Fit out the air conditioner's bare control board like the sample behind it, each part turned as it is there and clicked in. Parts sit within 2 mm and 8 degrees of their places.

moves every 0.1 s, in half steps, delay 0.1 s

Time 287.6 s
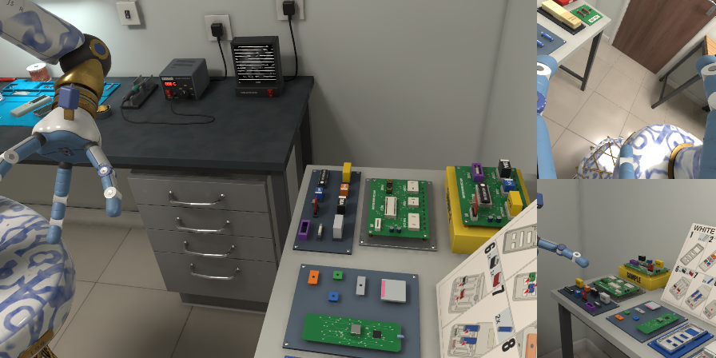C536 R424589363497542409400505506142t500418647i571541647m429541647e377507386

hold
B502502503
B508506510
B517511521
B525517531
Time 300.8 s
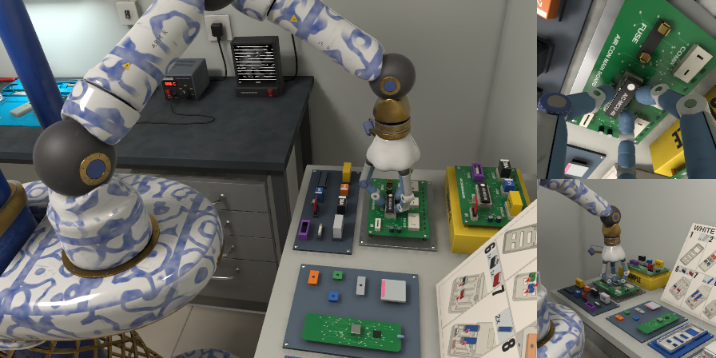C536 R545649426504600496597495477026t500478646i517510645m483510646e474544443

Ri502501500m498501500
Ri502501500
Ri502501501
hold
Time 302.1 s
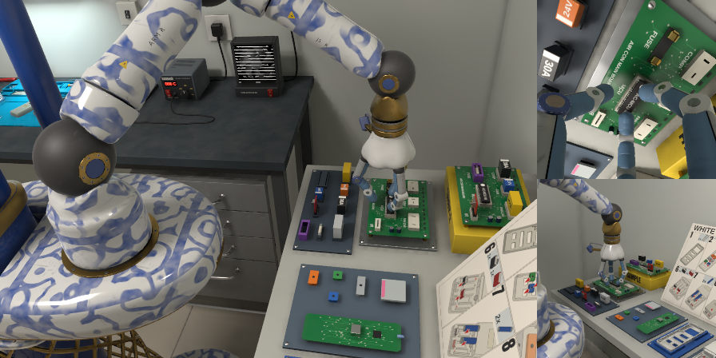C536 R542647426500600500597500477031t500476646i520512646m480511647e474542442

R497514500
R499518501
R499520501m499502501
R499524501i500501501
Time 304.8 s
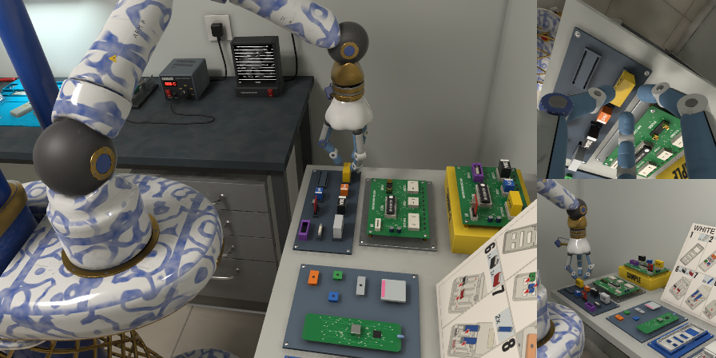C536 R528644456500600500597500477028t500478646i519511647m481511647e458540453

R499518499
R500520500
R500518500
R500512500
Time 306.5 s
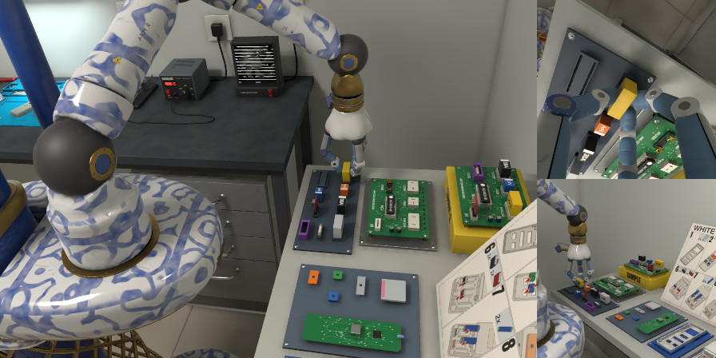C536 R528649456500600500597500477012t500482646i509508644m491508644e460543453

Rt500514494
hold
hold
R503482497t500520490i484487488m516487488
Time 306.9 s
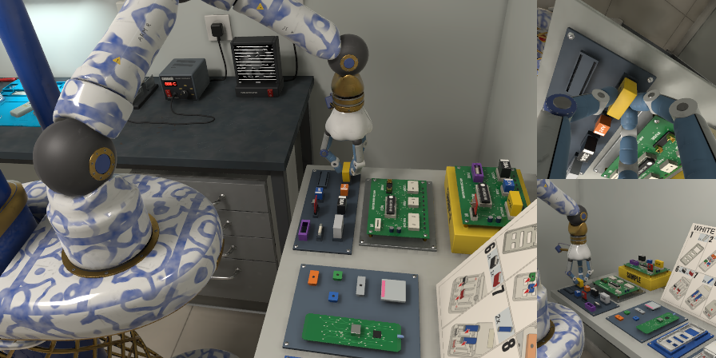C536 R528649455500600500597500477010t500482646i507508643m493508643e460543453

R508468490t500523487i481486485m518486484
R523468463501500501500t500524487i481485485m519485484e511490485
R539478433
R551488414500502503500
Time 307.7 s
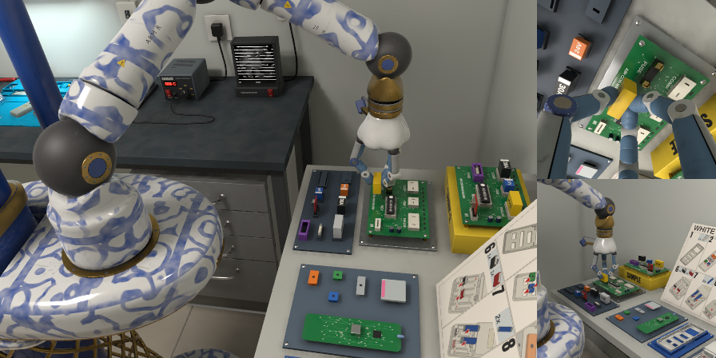C536 R542642432498600500597502477008t500482646i505507643m494507643e472542443

R548500419e547524463
R534506440500500500500e537520469
R520510463
R508506485500500500500
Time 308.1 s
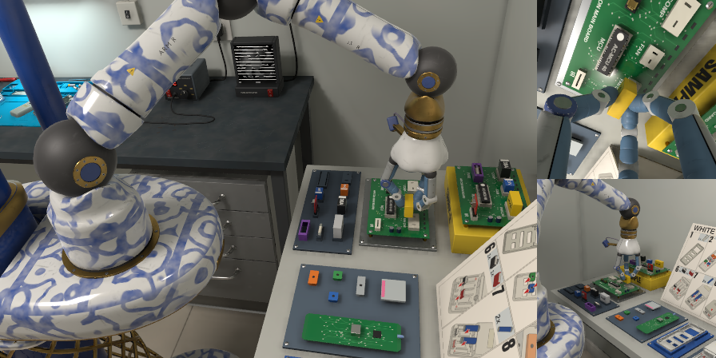C536 R552643415496600501597504477008t500482646i505507643m494507643e483546434

hold
hold
R503500503
R504502504
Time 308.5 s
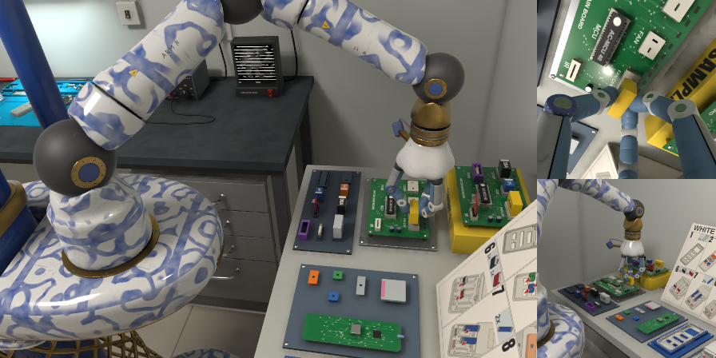C536 R553644413496600501597504477008t500482646i505507643m494507643e484547433

R501504504
R499506501
R500508500
R500510500
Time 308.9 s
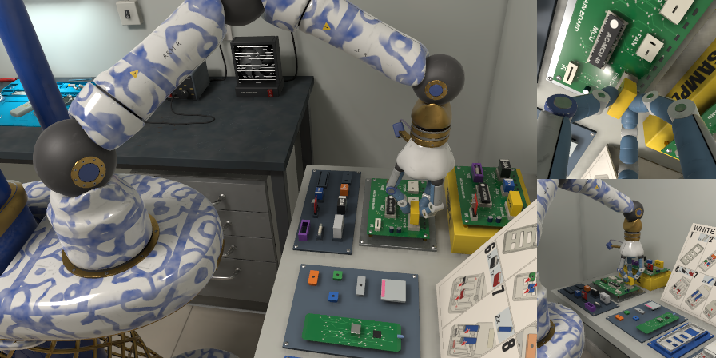C536 R553645414496600501597504477008t500482646i505507643m494507643e485548433

R500514500
R500516500
R500520500
R500522500
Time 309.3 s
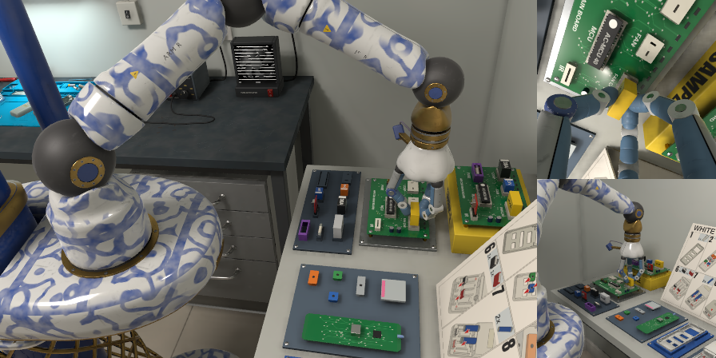C536 R553646414496600501597504477008t500483646i505508642m495507643e485549433

R500526500
R500528500m518485485
R500524500
hold
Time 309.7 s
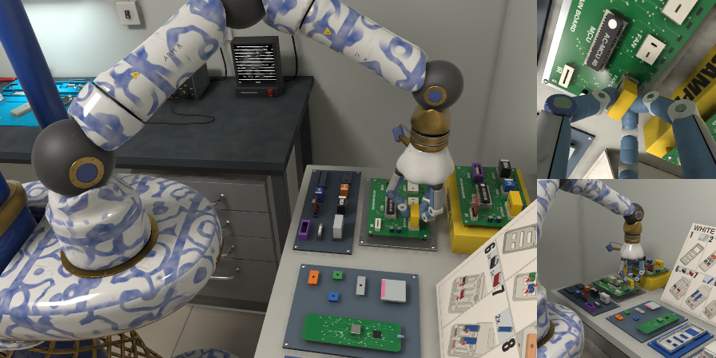C536 R553647414496600501597504477008t500483646i505508642m495508642e486549433

hold
R500514500t500512495i491492494m510492494
R500506500t500499500i499500500m501500500
R500502500i501500500m499500500
R500498500t500499500i501500500m499500500
R500482500t500499500i501500500m499500500
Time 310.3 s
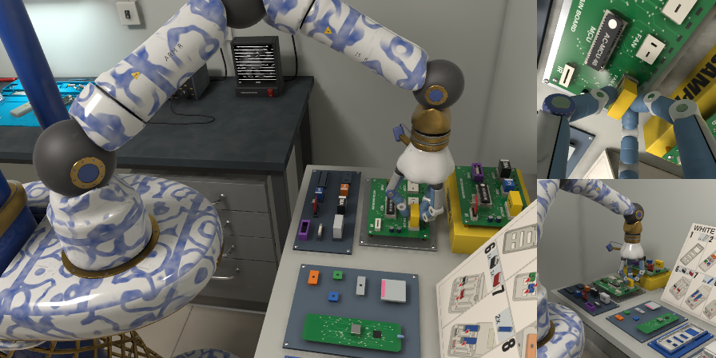C536 R553647414496600501597504477011t500481646i506509643m493509643e485549433

R493464501t500498500i502501500m498501500
R465454512t500494500i510503501m490503501e464462516
R434458525499500499500t500502500i508500503m492500503
R412472533t500504499i502497501m498497501
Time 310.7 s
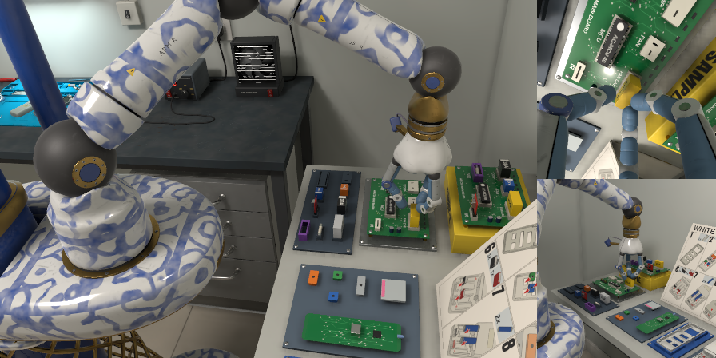C536 R550640415496600501597504477018t500478646i510510643m490510644e481544434

R399484537499500499500t500515494i485489493m515489493
R395496538499500499500t500502500i500499501m500499501e415448522
R393504540499500499500t500506498i494496497m507496496e417456518
R399512537499500499500t500514494i484491489m516491489e424464511
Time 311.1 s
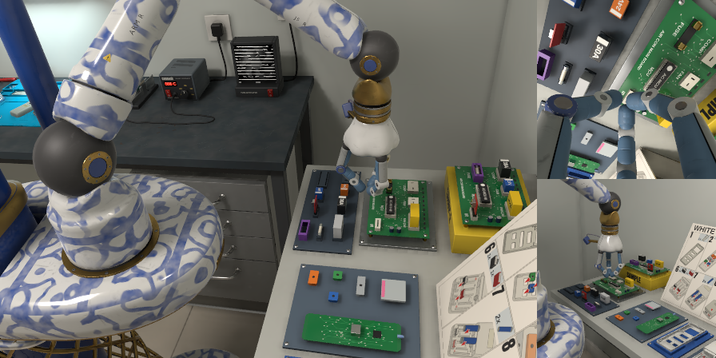C536 R529636423498600500597502477004t500487643i507504642m493504643e463531439

R409520533t500497502i506504503m494504503e437472508
R436526525500502500500i509506505e463488509
R462526515t500492504
R483518505500500500500
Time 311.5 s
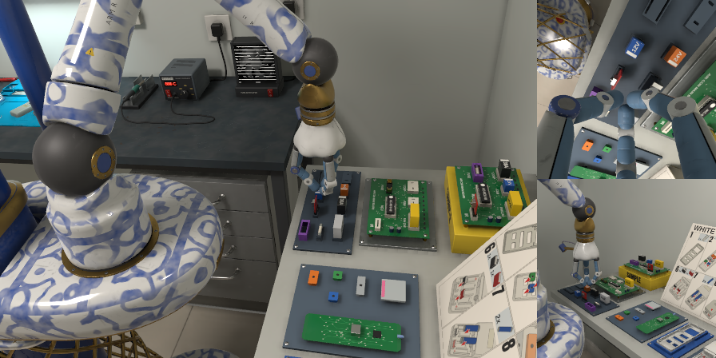C536 R511640430500600500597500477010t500486645i511506645m489506645e450525441

hold
hold
hold
R501506499
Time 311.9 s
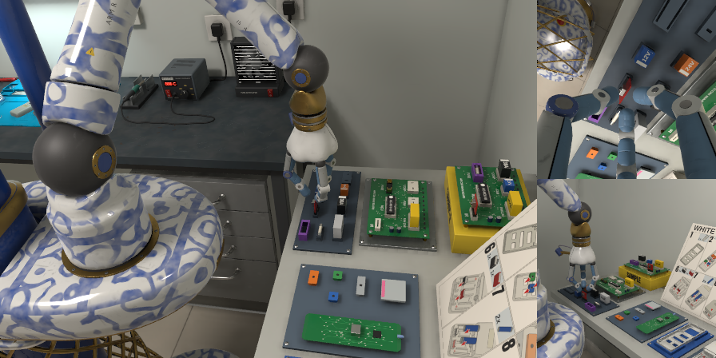C536 R508643431500600500597500477019t500482647i515508646m485509646e450525442

R500514497
R500520497
R500522497
R500518500
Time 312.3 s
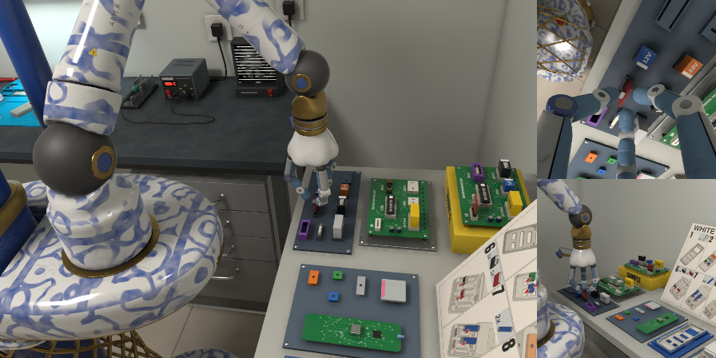C536 R508645430500600500597500477019t500482647i515508646m485509646e451526442

R500514500
R500510500
R500508500
hold
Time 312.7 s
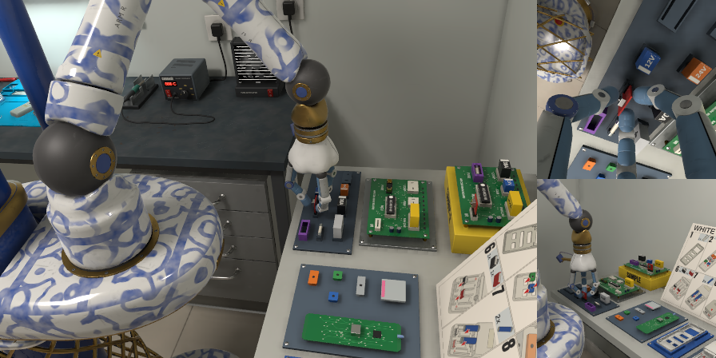C536 R509649430500600500597500477019t500482647i515508646m485509646e453528443

hold
Rt500503500i498499500m502499500
Rt500506500i496498500m504497500
R500500500
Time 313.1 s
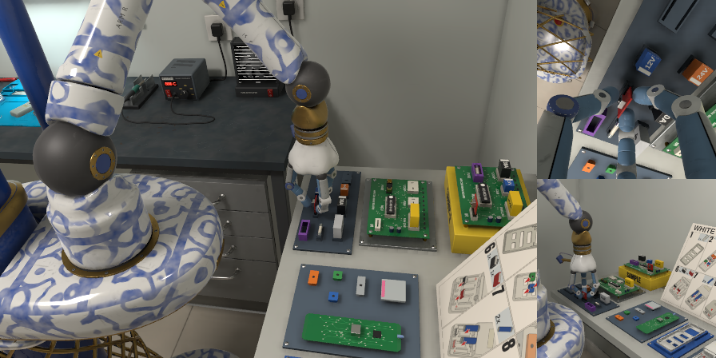C536 R509649430500600500597500477016t500484647i514508646m486508647e454528443

Rt500506500i496498500m504497500
Rt500500499i500499500m505497500
Rt500500499
Rm506496499
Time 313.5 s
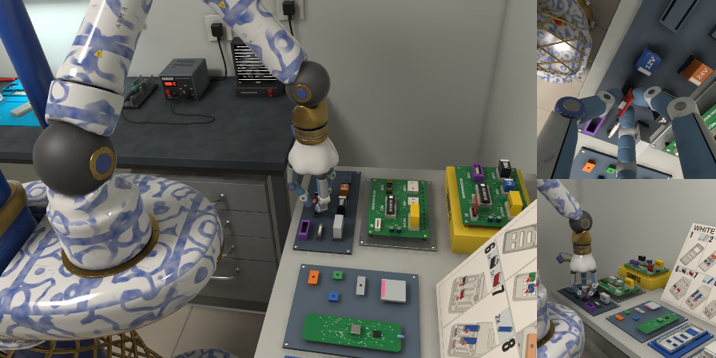C536 R508649430500600500597500477011t500486647i512507647m490507648e454528443

Rt500505498i496498498m504497497
Rt500510495i489494494m509495494
Rt500515493i485491491m513491490
Rt500515493i487491492m514490490
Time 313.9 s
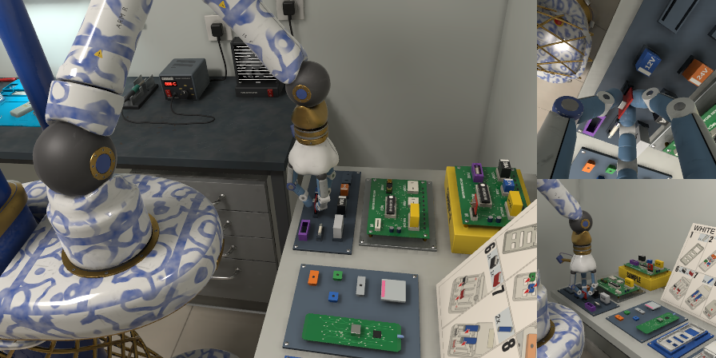C536 R509649430500600500597500477005t500487646i508506645m493506646e454528443

Ri490491493m512489491
Rt500513493
hold
hold
R501484499
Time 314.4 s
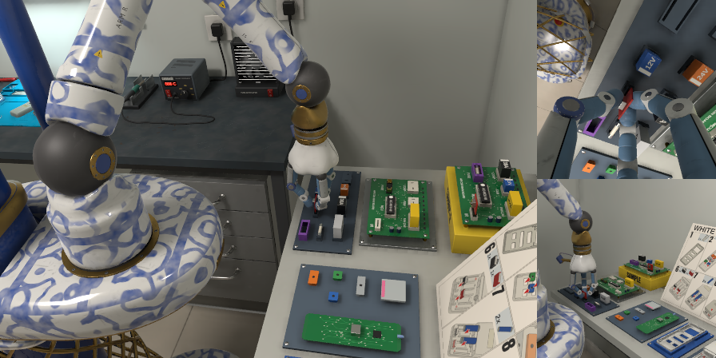C536 R508649430500600500597500477003t500488646i507505645m494505645e454528443

R506468497
R528462483500500503500t500515492i491490493m511488491
R554468468501500504500
R575480457501500504500e554524492
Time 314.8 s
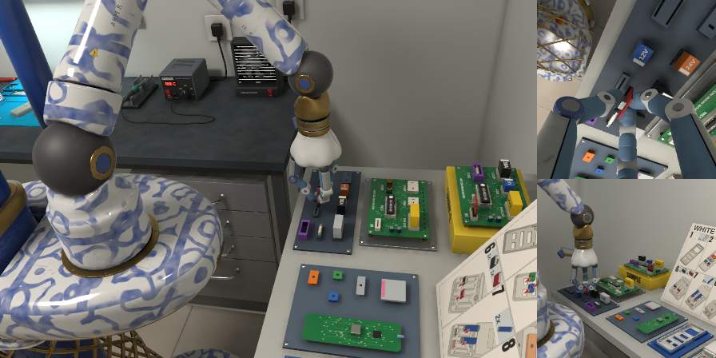C536 R511644429500600500597500477003t500488646i507505645m494505645e453526441

R582488451501500504500i491489493m510487491
R582498451501500504500
R573506456501500504500
R551514470
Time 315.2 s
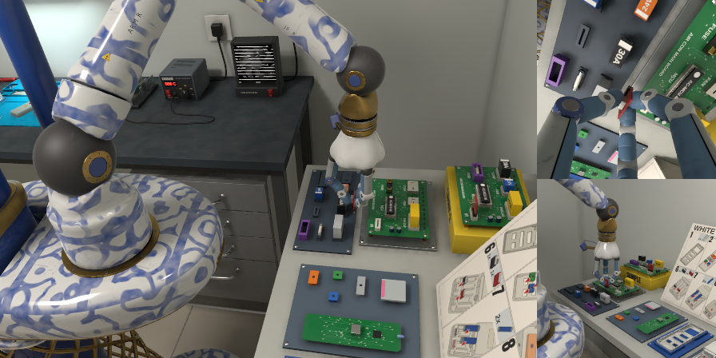C536 R528641419496600501597504477003t500488647i507505645m494505645e467532438

R528516483500500500500
R510510493i492489494m509487492
hold
R500500500
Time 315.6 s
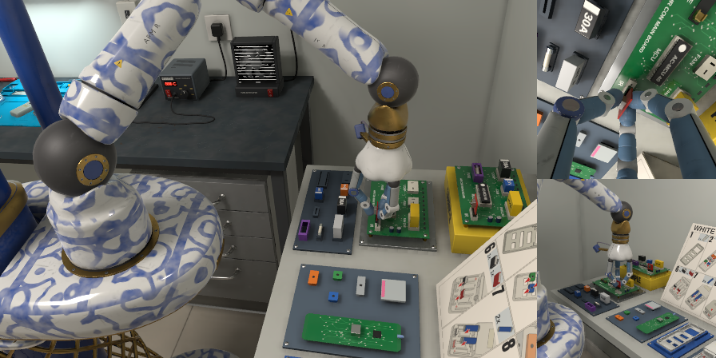C536 R536644414494600501597506477003t500488647i507505645m494505645e475538436

hold
R500500500501500499500
R501500499509502498500
R501502499516502497500
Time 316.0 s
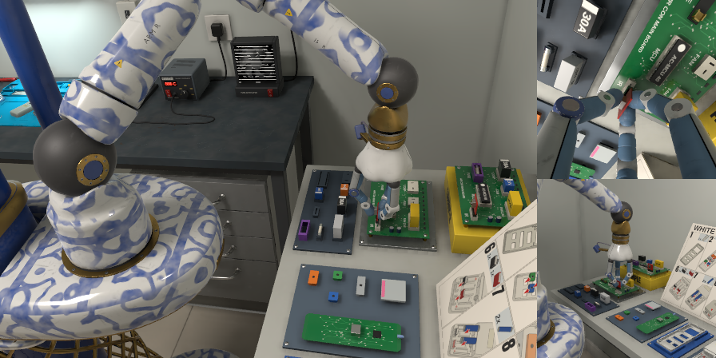C536 R536644414495600502597505477003t500487647i507505645m494505645e474537436

R500504497514500498500i493489494m508487493
R500504497
R501504499
R500502497
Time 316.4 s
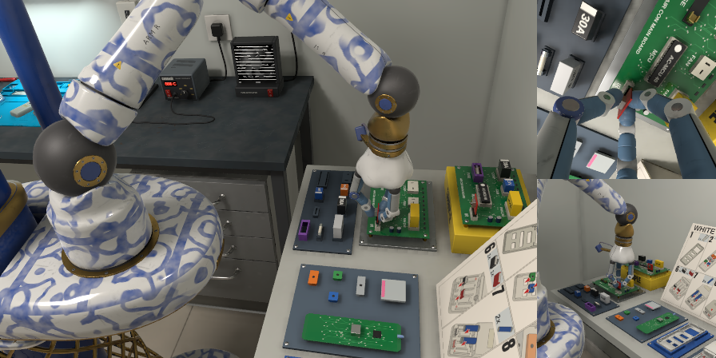C536 R536645414496599510597506477003t500487647i507504645m494504646e476536431

hold
R497500497497500500500t500516491i494489494m507486492
R499502499493500501500
R500502503491500502500e496514522
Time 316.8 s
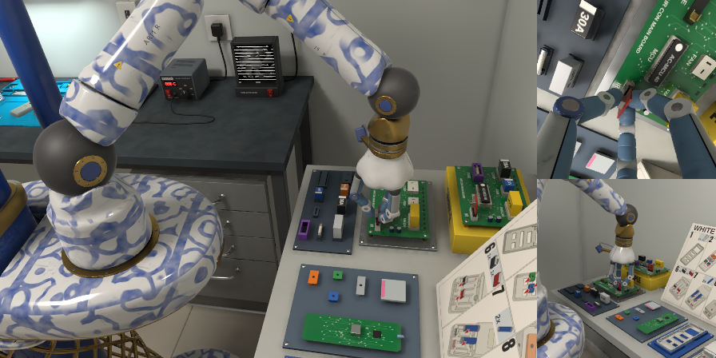C536 R536645414496599509597506477003t500487647i507504645m494504646e476536432

R501502507491500502500
R501504507491500502500
R501508504493500501500t500515492i487493491m514491490
R500512503
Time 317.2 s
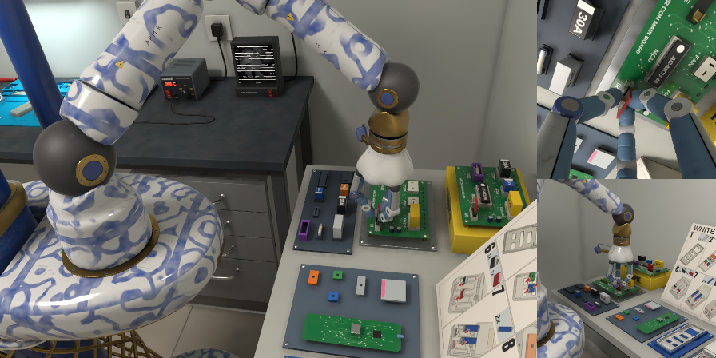C536 R536645414495600503597506476003t500487647i507504645m494504645e475538436

R499514501
R500514500
R500512500
hold
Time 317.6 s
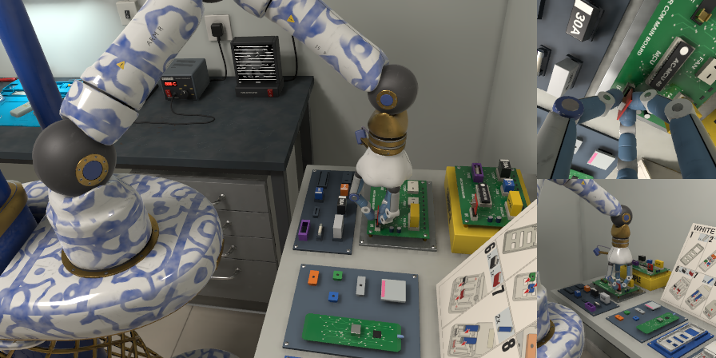C536 R536647415495600501597505476002t500488646i506505644m495505645e476540437

hold
R501506501t500507497i494496497m507495496
R501504501t500499500i500499500m501500500
R501502501i501500500m499500500
R501498501t500499500i501501500m499501500
R500482500t500499500i502501500m498501500
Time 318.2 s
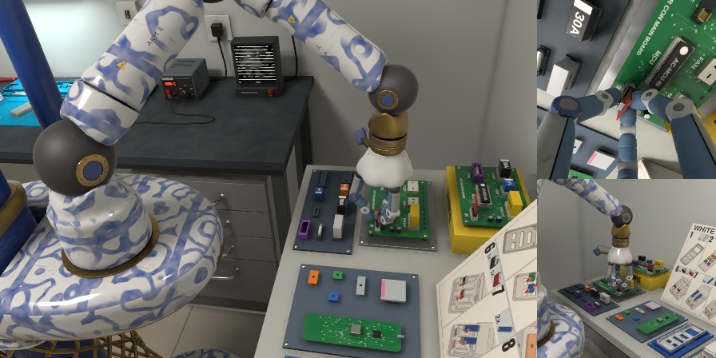C536 R536647415495600501597506476006t500486647i507506645m493506646e476540437

R496460501t500498500i502501500
R476440500t500493500i507503501m490504500
R453432502499500499500t500494499i508503501
R422458503499500496500t500497500m492503501e423442502
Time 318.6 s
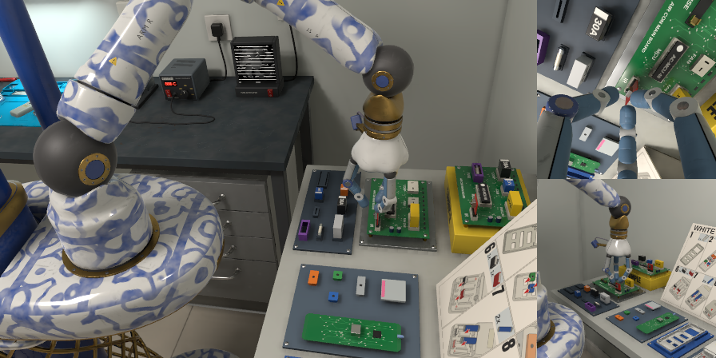C536 R533637415495600501597505476016t500481647i512508645m488508646e471534436

R401496503497500494500t500504500i501499501m500499501
R409536504497500494500t500504499i496497499m505497499
R429560502t500515493i481489490m519489489
R457562501t500501500i500500501m501499500
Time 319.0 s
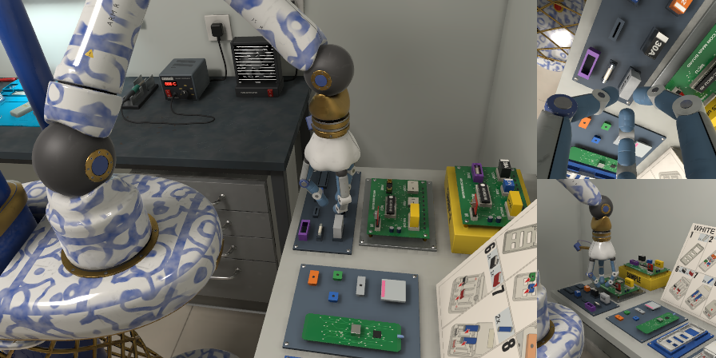C536 R514639416500600501597500476015t500483646i513507645m487508646e456523435

R482548500t500508497i491495495m509494495
R494526500500500500500t500495503i507505504m493504504
hold
Rt500495503
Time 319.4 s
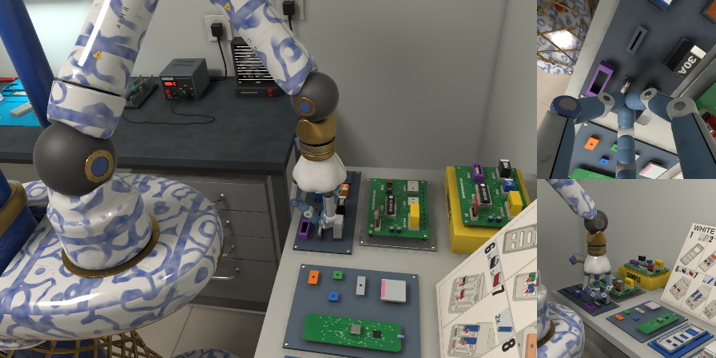C536 R510648416500600500597500476006t500488644i509505644m491505644e459525436

Rm497502502
R500502500
R500510497500498500500
R500518497500496500500
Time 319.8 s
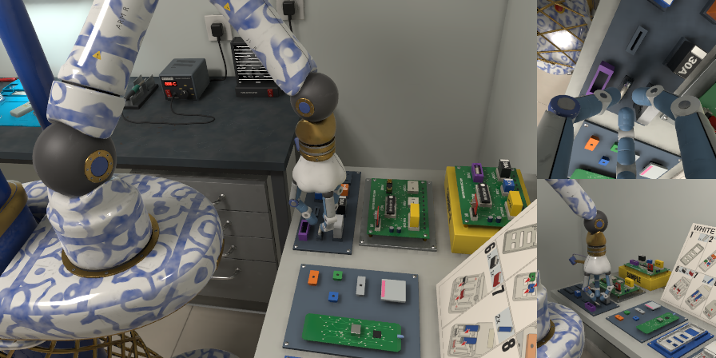C536 R510648416500600500597500477015t500484647i514508646m486508647e459525436

R499520499e511512509
R499520499e511512509
R500514500
R501508499
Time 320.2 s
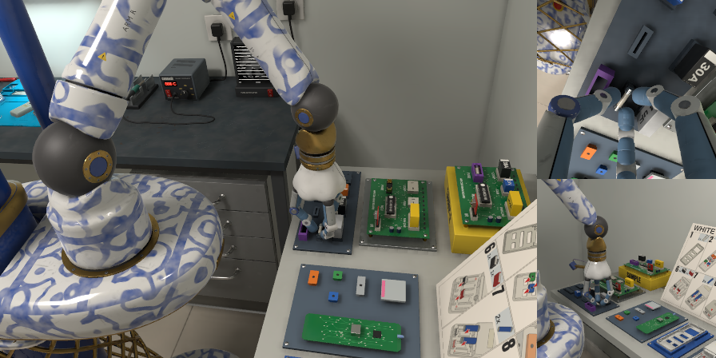C536 R510653415500600500598500478016t500484647i514508646m486508647e462528437

R500504500
hold
hold
Rt500505500i497498500m505498500
hold
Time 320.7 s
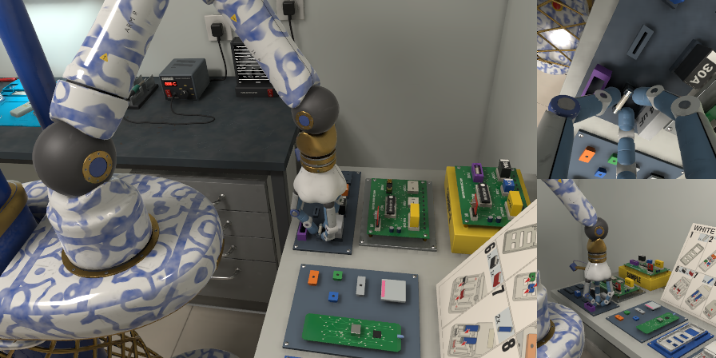C536 R510653415500600500598500478015t500484647i514508646m486508647e463528437

Rt500503500i496498500m505497500
Rt500499499i496497500m500499499
Ri495497500
Ri495496499
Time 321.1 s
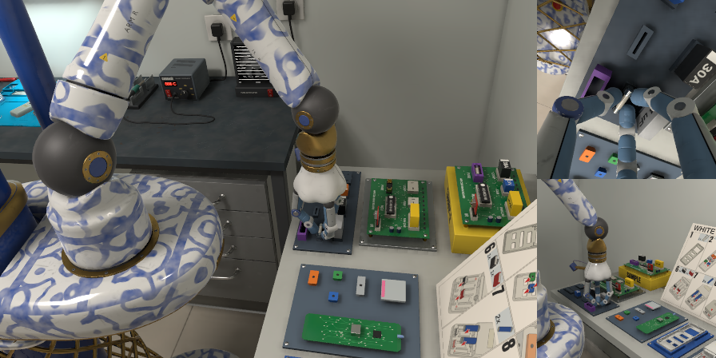C536 R510653415500600500598500478011t500485647i511507647m489507647e463528437

Ri494496499
Ri494496499
Rt500503499i495496497m504497498
Rt500506497i492494494m507496496
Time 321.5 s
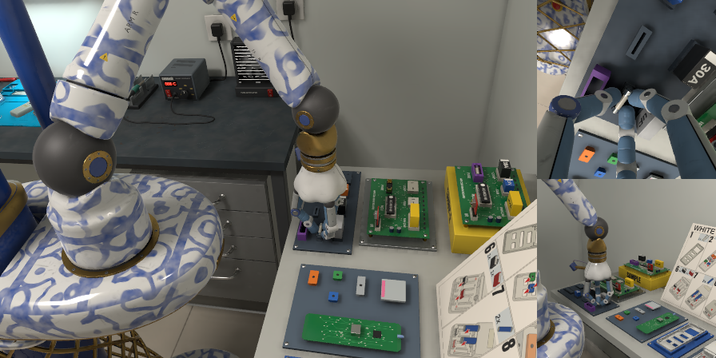C536 R510653416500600500598500478009t500485647i508506648m489507646e463528437

hold
hold
Rt500505498m504496498
hold
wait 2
